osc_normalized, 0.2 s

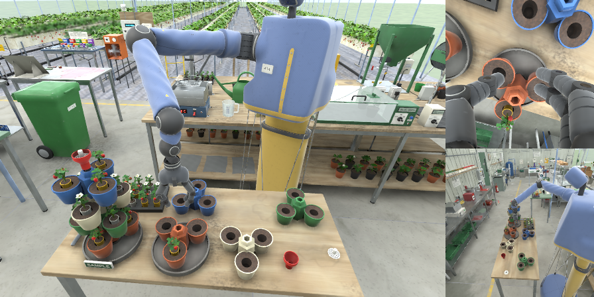R 813 -102 197, 1 0 -100, -74 67 -1, 52, tips 0 -38 177, 15 36 178, -15 37 179. Base. Camera 1279 431 895, -70 -47 -54, -56 83 1

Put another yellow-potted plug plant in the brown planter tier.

[-0.142, -0.252, -0.072, -0.003, 0.002, 0.165, 0.33, 0.000, 0.000, 0.000, 0.000, 0.000, 0.000, 0.000, 0.000, 0.000, 0.000, 0.000, 0.000]
